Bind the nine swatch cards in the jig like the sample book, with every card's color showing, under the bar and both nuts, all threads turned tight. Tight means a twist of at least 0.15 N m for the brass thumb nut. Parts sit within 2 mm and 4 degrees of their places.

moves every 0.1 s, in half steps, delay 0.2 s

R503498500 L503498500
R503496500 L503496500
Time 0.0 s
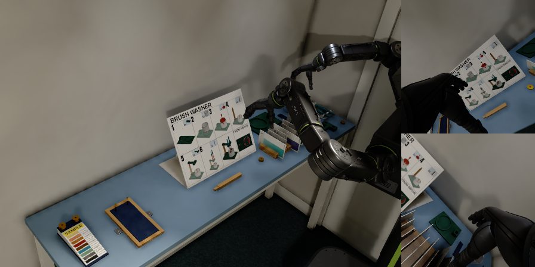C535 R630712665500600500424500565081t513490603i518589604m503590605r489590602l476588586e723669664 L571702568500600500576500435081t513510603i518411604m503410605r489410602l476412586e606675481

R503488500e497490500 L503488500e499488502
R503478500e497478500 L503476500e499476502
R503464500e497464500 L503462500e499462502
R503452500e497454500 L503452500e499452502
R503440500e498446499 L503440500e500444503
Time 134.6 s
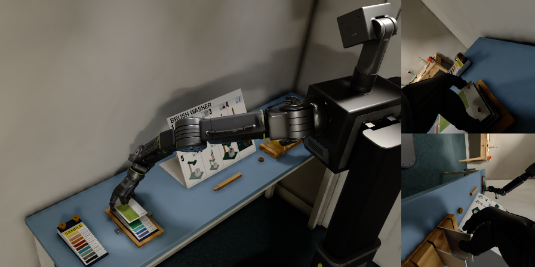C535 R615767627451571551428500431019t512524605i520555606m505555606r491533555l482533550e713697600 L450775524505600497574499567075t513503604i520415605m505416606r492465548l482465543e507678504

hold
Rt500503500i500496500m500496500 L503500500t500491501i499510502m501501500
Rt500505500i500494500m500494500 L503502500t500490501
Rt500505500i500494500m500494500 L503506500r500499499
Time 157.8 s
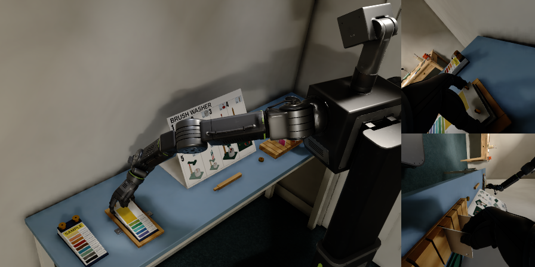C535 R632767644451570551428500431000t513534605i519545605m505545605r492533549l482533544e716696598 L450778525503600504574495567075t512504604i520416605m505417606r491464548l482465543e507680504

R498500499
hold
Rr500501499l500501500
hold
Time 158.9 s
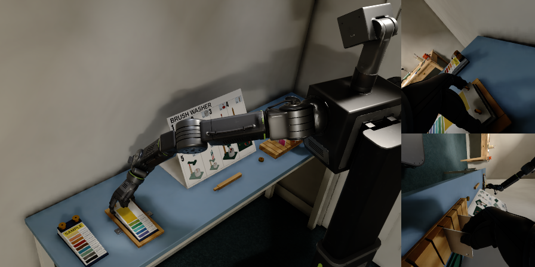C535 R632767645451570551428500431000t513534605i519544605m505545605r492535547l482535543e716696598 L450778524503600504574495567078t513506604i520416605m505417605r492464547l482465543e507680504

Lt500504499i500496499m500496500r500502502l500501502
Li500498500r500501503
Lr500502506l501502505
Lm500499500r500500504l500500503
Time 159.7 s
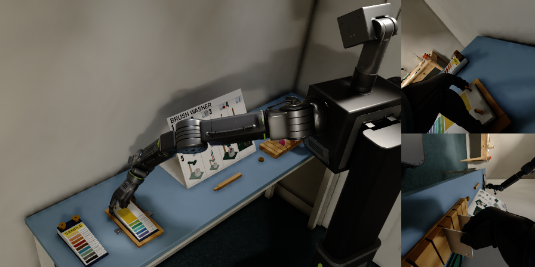C535 R632767645451570551428500431000t513534605i520545605m505545605r492536547l482535543e716696598 L450778525503600504574495567081t513511603i520410604m505411606r492466553l482466548e507680504

Lr500500502
hold
R501498498 L503496500
R501494498 L503486500r500501501l501501501
R500486500 L503472500
R500466500 L506450499503500500500
R503444500 L513430500505500496500
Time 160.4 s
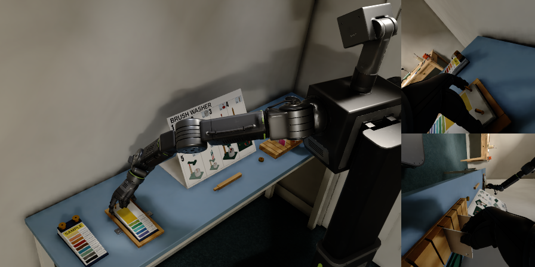C535 R632767645451570551428500431000t513533605i520545605m505545606r492536547l482535543e716696598 L450777525504600504574495567081t513511603i520410604m505411606r492466556l482467550e507679503

R504416498 L535418506514498491500
R502396497498498499500 L564416515524496485500
R498382493497496500500 L595428526536494479500
R488378486496494505500 L621442535546494472500
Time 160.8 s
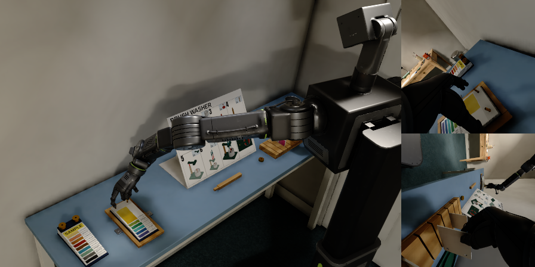C535 R632757645451570552428500431000t513534605i520545605m505545606r492536547l482535543e719691599 L453766526506599508573490567081t513511603i520410604m505411606r492467556l482467550e505671496

R471384468493490512500 L639454541552492467500
R451392451488484519500 L649458544555492463500
R430404430485476526500 L651460548556492465500
R417412418482472531500 L650460550556492465500
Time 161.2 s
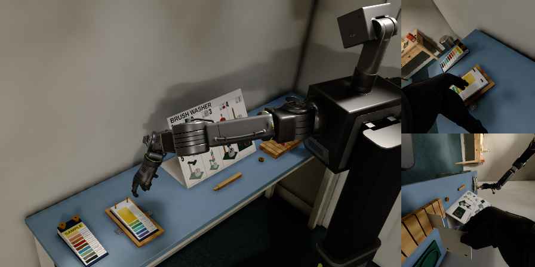C535 R629737641447570548430496428000t513534605i520545605m505545606r492536547l482535543e724680601 L473756532519592534567463564081t513511603i520410604m505411606r492467556l482467550e506663479

R404424411480470533500 L641454558554492465500
R397432408480472533500 L631446568550494467500
R385448410481474528500 L618438583544494471500
R377462411485478524500 L607430595540494473500
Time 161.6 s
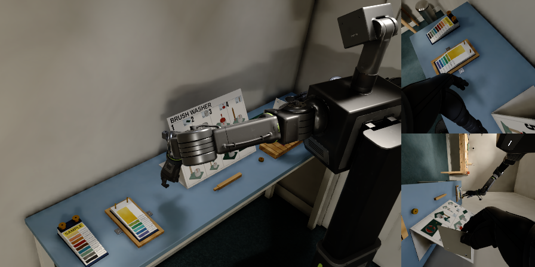C535 R616724630432565534442480421000t513534605i520545605m505545606r492536547l482535543e722681602 L495749541531575558556436552081t513511603i520410604m505411606r492467556l482467550e510660467

R367476414487482520500 L599424604538496476500
R360488413490484517500 L596422609535496476500
R357492414491486516500 L594420608534496478500
R359494415492488514500 L594420608534496478500e477502558
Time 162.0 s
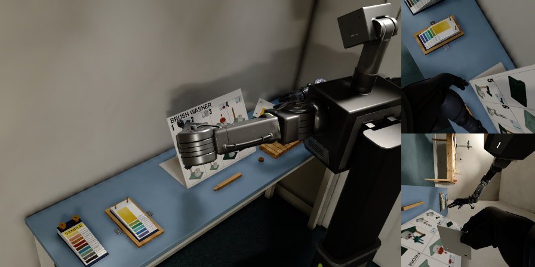C535 R592716612418556516459463417000t513534605i520545605m505545606r492536547l482535543e710690607 L515736559539551576542416534081t513511603i520410604m505411606r492467556l482467550e510660466

R368494419492490514500 L587426600533496480500e478500563
R384496428493490512500 L577434590529496482500e481498566
R411498446496492509500 L561450568522498487500
R440498463498494506500 L544464548514498491500
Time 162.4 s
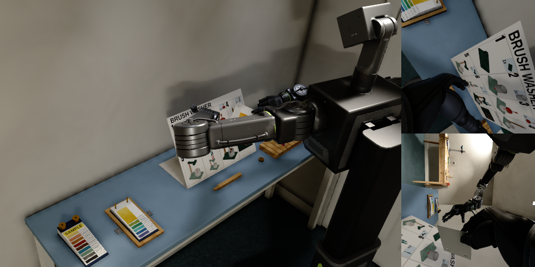C535 R571715600414550508467457416000t513534605i520545605m505545606r492536547l482535543e689699610 L528724575542534584533408521081t513511603i520410604m505411606r492467556l482467550e507660475

R468498479499498504500 L526478525509500494500
L514490511
hold
hold
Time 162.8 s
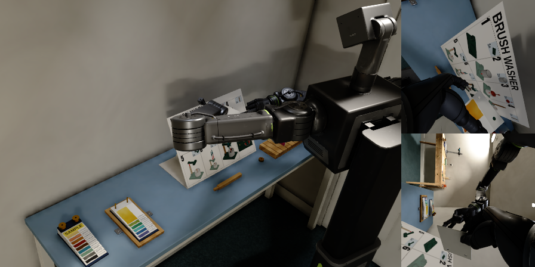C535 R558714592411546503473453416000t513534605i520545605m505545606r492536547l482535543e676703609 L537716585543522588526404511081t513511603i520410604m505411606r492467556l482467550e505660482

hold
R503500500
hold
hold
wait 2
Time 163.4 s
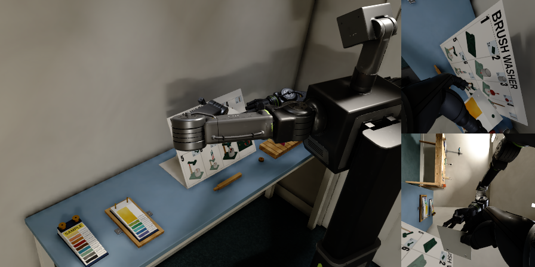C535 R558715592411546503473453416000t513534605i520545605m505545606r492536547l482535543e676704609 L537716586543521588526404510081t513511603i520410604m505411606r492467556l482467550e505660482

hold
R506498499
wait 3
L505500504497498500500
L508500509496496502500
L513504520493494500500
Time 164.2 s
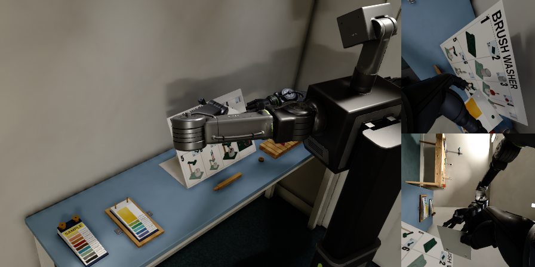C535 R558715592411546503473453416000t513534605i520545605m505545606r492536547l482535543e676703609 L537716586543521588526404511081t513511603i520410604m505411606r492467556l482467550e505660482

L517506528492492501500
L519508534490492500500
L521508536489494502500
L519506532486496505500
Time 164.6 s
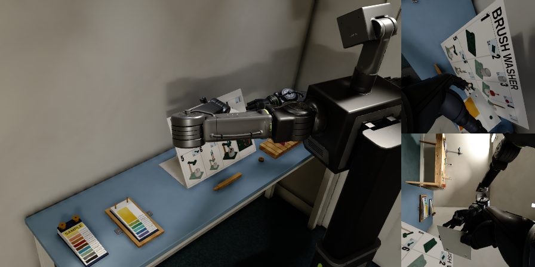C535 R558715592411546503473453416000t513534605i520545605m505545606r492536547l482535543e676703609 L538717588541523588525404514081t513511603i520410604m505411606r492467556l482467550e504661487

L515502526483496510500
L513498520480496510500
L510496513479496512500e501484556
L508496509483498510500
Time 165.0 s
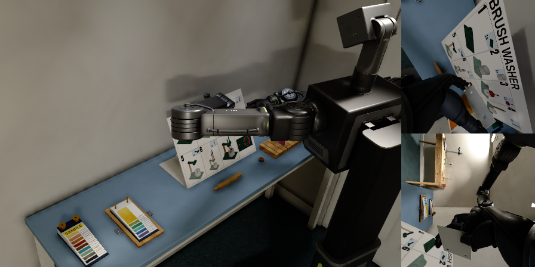C535 R558715592411546503473453416000t513534605i520545605m505545606r492536547l482535543e676703609 L540719594537532587527406523081t513511603i520410604m505411606r492467556l482467550e503661496

L506496505487498508500
Rm500494497
hold
hold
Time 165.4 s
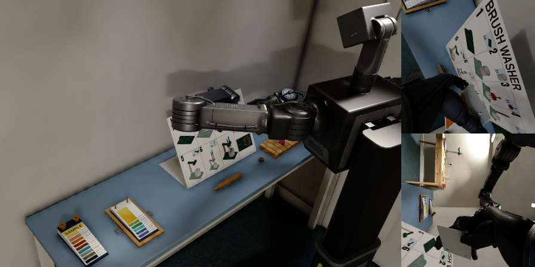C535 R558715592411546503473453416000t513534605i520545605m505545606r492536547l482535543e676703609 L541719596534542584531411532081t513511603i520410604m505411606r492467556l482467550e503659504

hold
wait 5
L504500498498500499500
L506500499497502500500
hold
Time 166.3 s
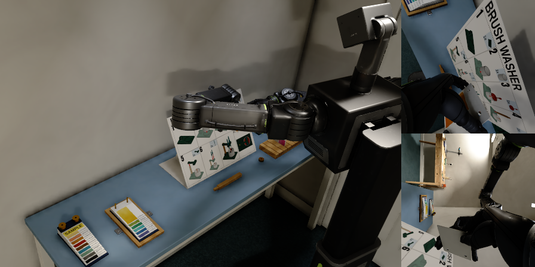C535 R558715592411546503473453416000t513534605i520545605m506544605r492536547l482535543e676703609 L542719596533544583532412534081t513511603i520410604m505411606r492467556l482467550e503658504

L504498501
L503498500498500499500
hold
hold
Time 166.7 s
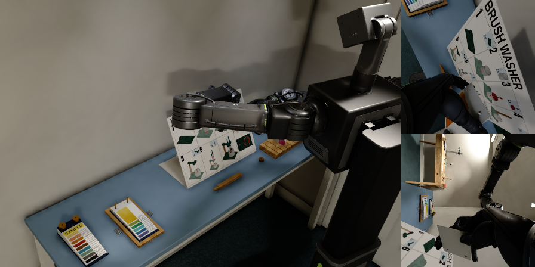C535 R558715592411546503473453416000t513534605i520545605m506544605r492536547l482535543e676703609 L542719596534545583532412535081t513511603i520410604m505411606r492467556l482467550e504658505

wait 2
Lt500495501i500508501m500505499
Lt500489501m500511499
Lt500492501i500507501m500510500
Lt500499500i500501500
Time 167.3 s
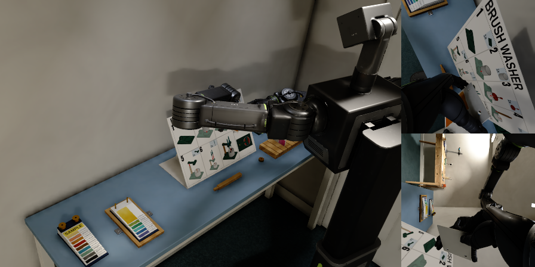C535 R558715592411546503473453416000t513534605i520545605m506544605r492536547l482535543e676703609 L542719596534545582531412536081t513508604i520415605m505414605r492467556l482467550e504658505

Lt500494501i500505501m500500501r500500499
Lt500490502i500507501m500502500r500500497l500500498
Lt500489502i500506501
Lt500489502i499506501m500504500l501500498
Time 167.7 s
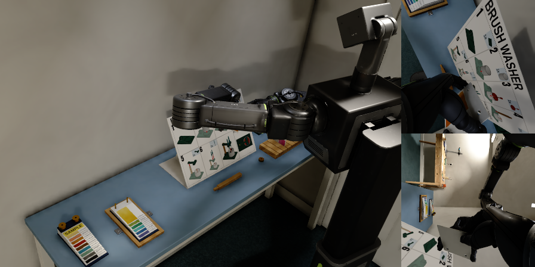C535 R558715592411546503473453416000t513534605i520545605m506544605r492536547l482535543e676703609 L542719596534545582531412536076t513506604i520417605m505419605r492467556l482467550e504658505

Lm500503500r500500498l501500498
Lr500500498
hold
Li500507501r500500498l500500498
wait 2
Rt500505498i500499499m499497498 Lr500499498l500499499
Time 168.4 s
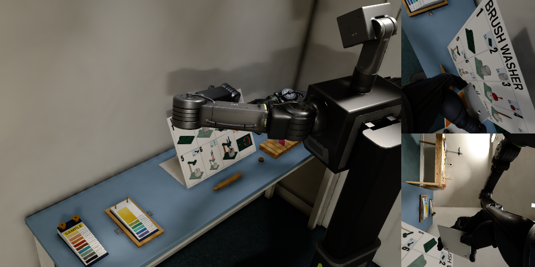C535 R558715592411546503473453416000t513534605i520545605m506544605r492536547l482535543e676703609 L542719596534545582531412536075t513505604i520417605m505419605r492467552l483467547e504658505

Rt499500500i500499500m500499500
Rt500499500i500501500m500501500
Rt500498500i500502500m500502500
Rt500498500i500503500m500503500
Rt500497500i500503500m500503500 Lr499499499l500499499
Rt500492500i500508500m500509500r500499503l500499502
hold
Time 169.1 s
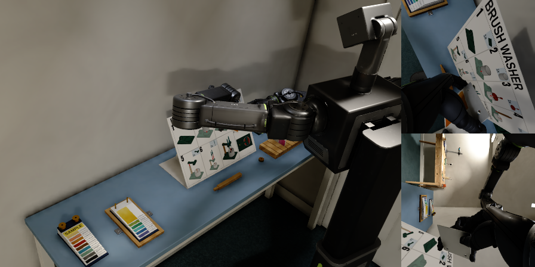C535 R558715592411546503473453416003t513531605i520547605m506547606r492536547l482535543e676703609 L542719596534545582531412536074t513505604i520417605m505419605r492466549l482466544e504658505

Rr500498506l501498505
Rl500499502
Rr500500503
Rr500500502l500500501
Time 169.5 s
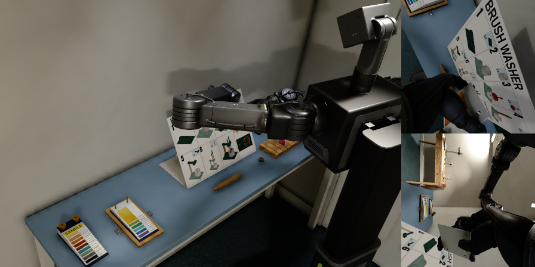C535 R558715592411546503473453416017t513525605i520554605m506554606r492535549l482534545e676703609 L542719596534545582531412536074t512505604i520417605m505419605r491465548l482465544e504658505

Rr500500502
hold
Rr500500502l500500501
Rl500500501
Rl500500501
R504498498l501500502
R511494498
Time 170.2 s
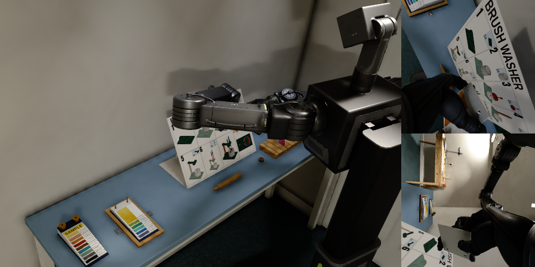C535 R558715592411546503473453416019t513523605i520555605m506556606r492534556l482533549e676703609 L542719596534545582531412536074t512505604i520417605m505419605r491465548l482465544e504658505

R521490498
R539484501
R558480509501502498500 L501500496
R581484525504504495500 L494506485498500503500
R598490546506506492500 L480514467494502505500
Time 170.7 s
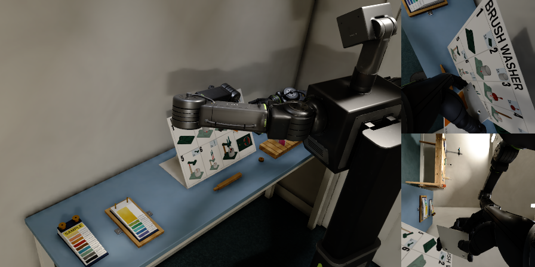C535 R561713592411546503472453416019t513523605i520555605m506556606r492534556l483533550e679703610 L542719596534545582531412536074t512505604i520417605m505419605r491465548l482465544e504658505

R614500565506510489500 L462528444490504507500
R623508582508512486500 L444540418484504508500t502490501r500499500
R629516591509514484500 L428552399479506512500
R630520597510514483500 L419558387478506513500
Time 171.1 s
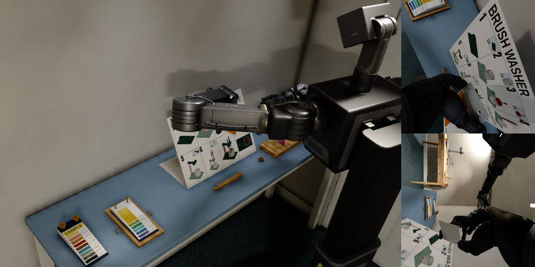C535 R576712599413549508468457416019t513523605i520555605m506556606r492534556l483533550e694697610 L539721592534549581534414538074t512505604i520417605m505419605r491465548l482465544e503659501

R629528598510516483500 L414562381476506515500
R625536600512516481500 L412562380476506515500
R619552598513518480500 L412562380474506515500
R611566598514520478500 L412562380474506515500t499490502
